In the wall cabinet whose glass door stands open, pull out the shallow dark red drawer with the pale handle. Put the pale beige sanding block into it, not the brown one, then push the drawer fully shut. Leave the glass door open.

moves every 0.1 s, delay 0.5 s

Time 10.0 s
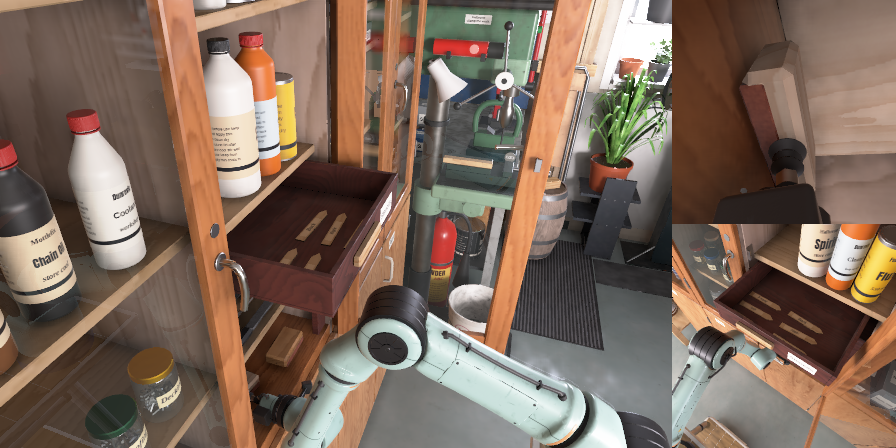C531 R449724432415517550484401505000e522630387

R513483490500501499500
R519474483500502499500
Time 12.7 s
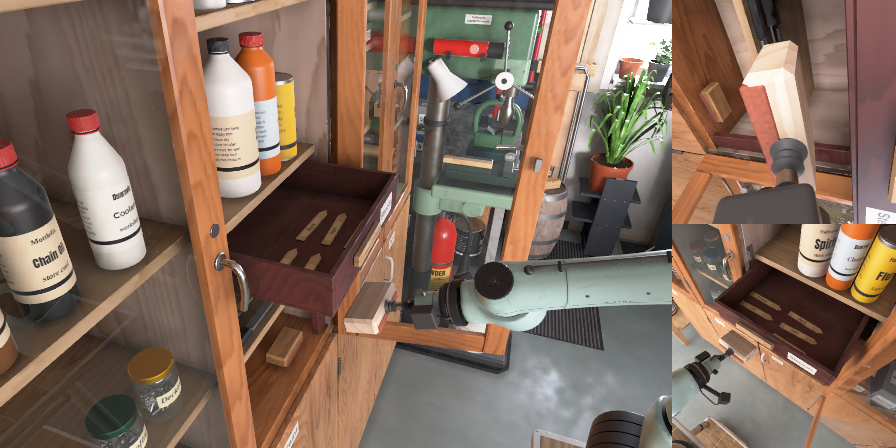C531 R522630400415538536464408511000e636576339

R492463520500500498500
R481471525
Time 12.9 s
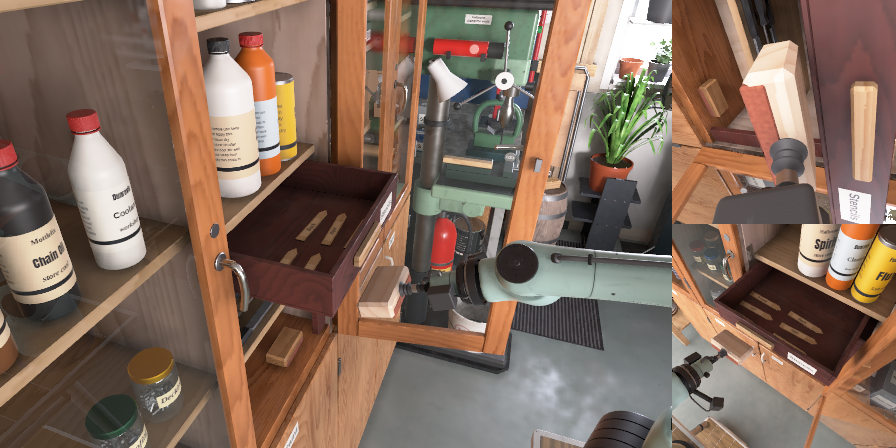C531 R527620399415541533461409511000e638580328

R472478530499501500500
R464485533499501500500
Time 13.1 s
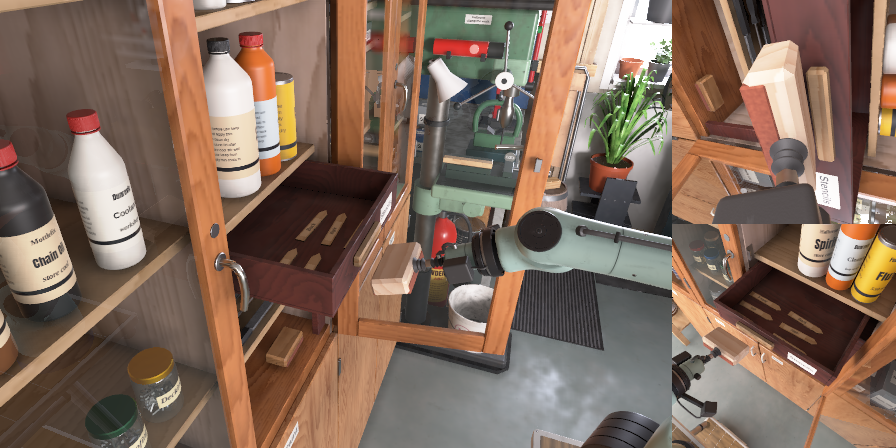C531 R531609401415543531458410511000e639583321

R459493533500502500500
R457503532501502500500
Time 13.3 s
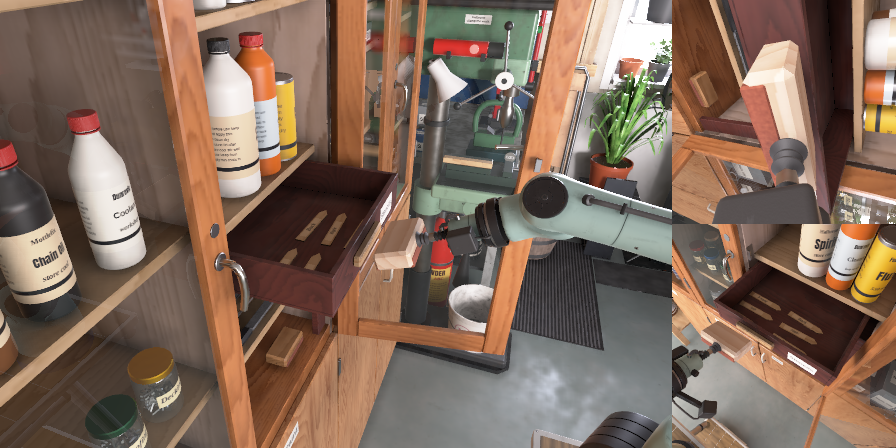C531 R531600404416545530456411512000e637582321

R457512530500502500500
R458520526500502499500
